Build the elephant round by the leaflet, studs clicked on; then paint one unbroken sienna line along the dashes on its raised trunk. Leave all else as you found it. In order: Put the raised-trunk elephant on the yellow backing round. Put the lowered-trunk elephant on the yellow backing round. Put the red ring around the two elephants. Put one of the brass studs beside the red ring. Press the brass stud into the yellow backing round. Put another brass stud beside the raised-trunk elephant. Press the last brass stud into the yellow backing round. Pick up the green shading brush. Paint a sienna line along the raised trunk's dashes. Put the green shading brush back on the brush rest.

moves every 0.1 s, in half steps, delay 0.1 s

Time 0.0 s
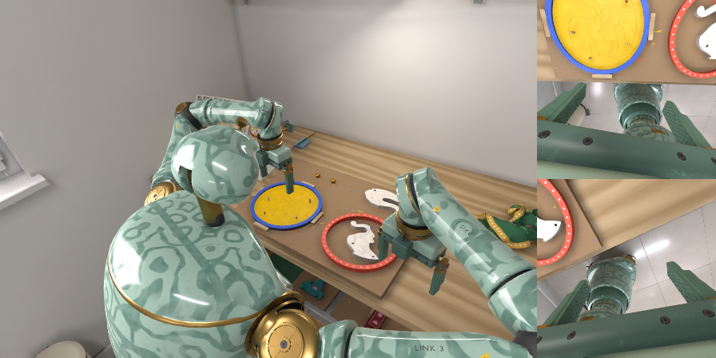C535 R553651367500600499561499421110e566603296 L487643451500600500561500421110e426599488

hold
B501499500
B505498499
R500500500 B509497497
L502500501 B513495495
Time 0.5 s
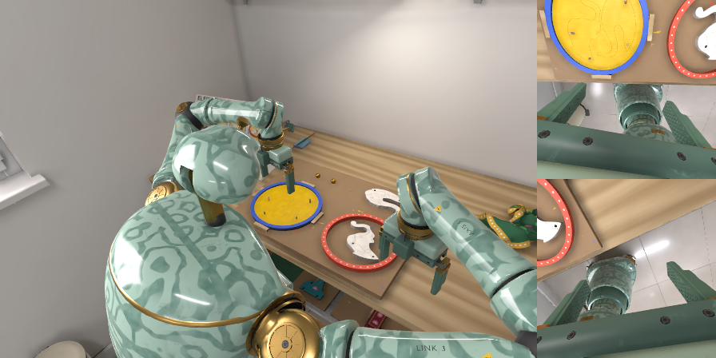C535 R555651367500600500560499420110e568603296 L489643451500600500561500421110e429599488

B517493495
B520492494
B522491493
B523491493
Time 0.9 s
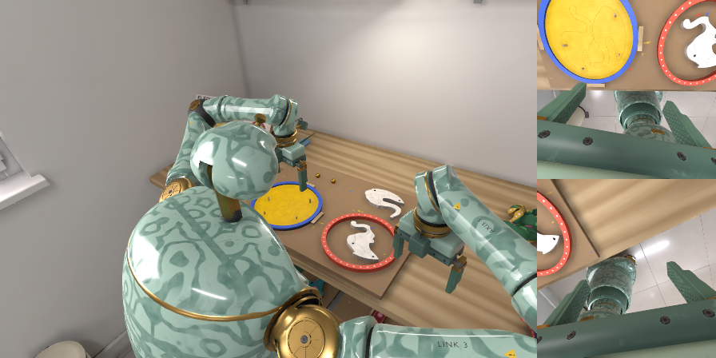C535 R565651367500600499559499419110e576603296 L501643453500600500559500420110e440599491

B523491493
R498498499 B522491493
B519492494
B516493495
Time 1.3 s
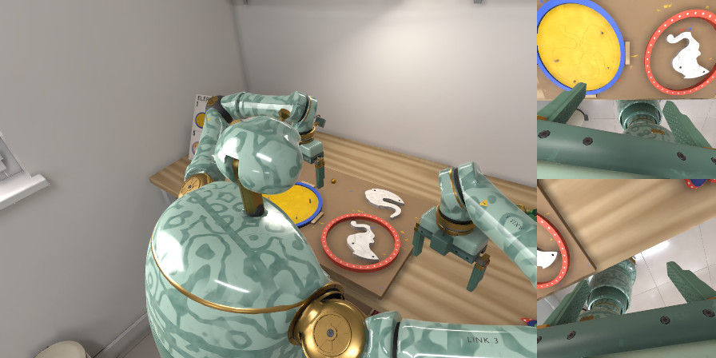C535 R575651367500600499557500418110e584603296 L512643454500600500558500418110e452599493

B513495496
B508497498
hold
hold
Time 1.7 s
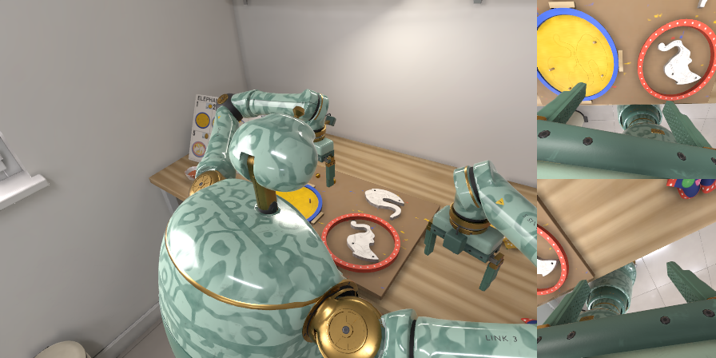C535 R578651367500600499557499418110e587603296 L516643454500600500558500418110e457599494

hold
hold
hold
hold
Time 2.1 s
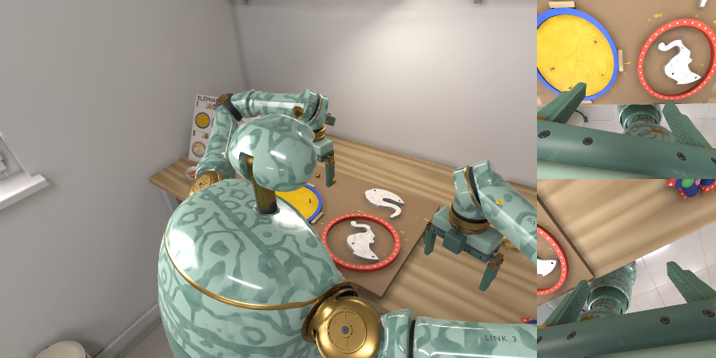C535 R578651367500600499557499418110e587603296 L516643454500600500558500418110e457599494

hold
L506508492
L518520484500502500492
L535538469
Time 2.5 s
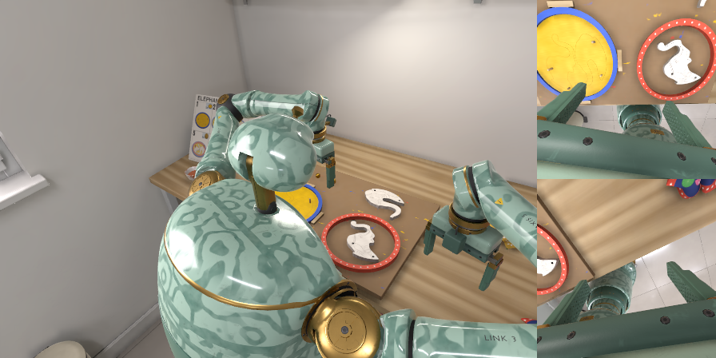C535 R577651367500600499557499418110e587603296 L518646452500600500557500418102e459600494

L549554457500504500485
L558564449
L559568445498504499494
L560570443500504497500
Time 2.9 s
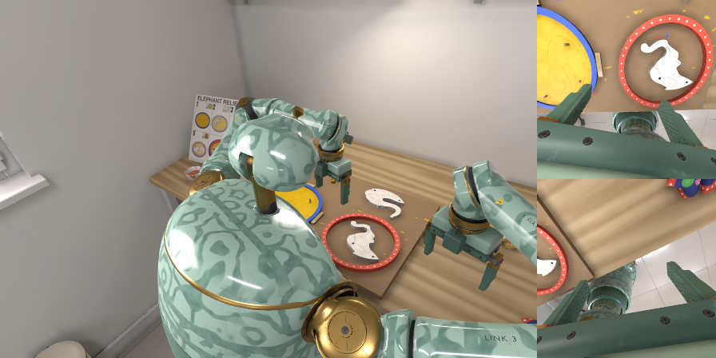C535 R578651367500600499557499418110e587603296 L529658443499600500555501417089e476605491

L561568446500504497493e581550472
L555562449500504497500
L546552457
L532536469500502497500
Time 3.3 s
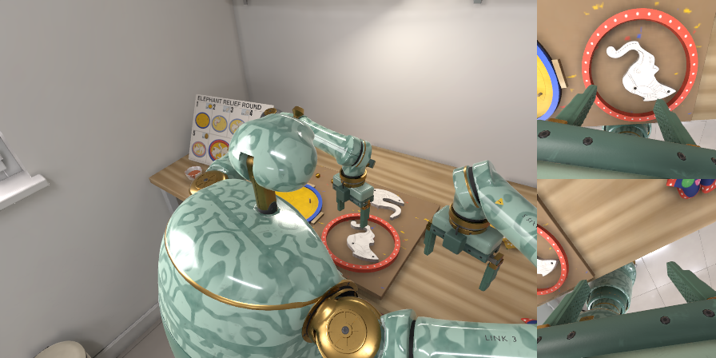C535 R578651367500600499557499418110e587603296 L541672432499600501553501415082e491614484

L519522482
L509510492
hold
hold
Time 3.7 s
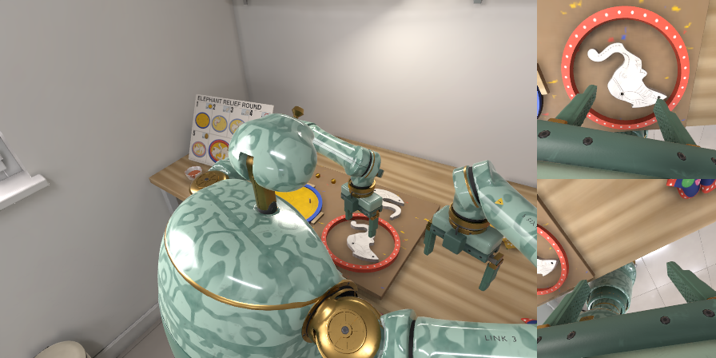C535 R577651367500600499557499418110e587603296 L543675430500600500552500415082e494616483

hold
hold
L506514502500500500497
L511532506500498500494
L513548506499496502500
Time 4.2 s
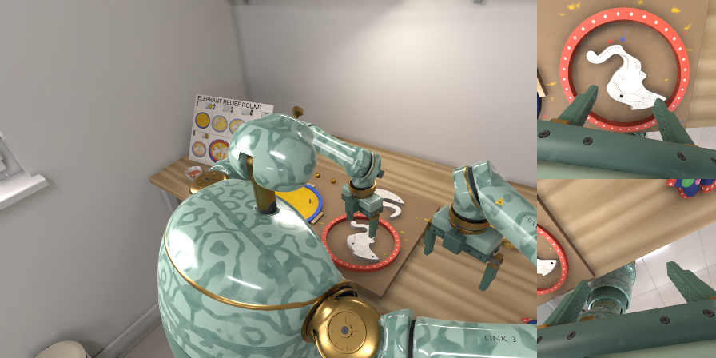C535 R577651367500600499557499418110e587603296 L545678431500600500553500415076e495619483

L515554507
L509552505500498500500
L503542502
L500528500
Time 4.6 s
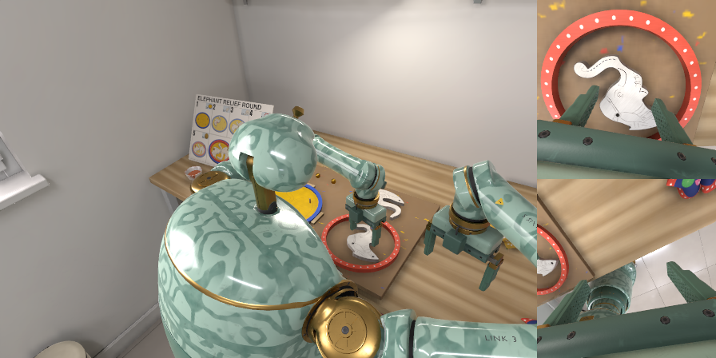C535 R578651367500600499557499418110e587603296 L547689432499600500554501416076e496626482

L500516500
L500508500
hold
hold
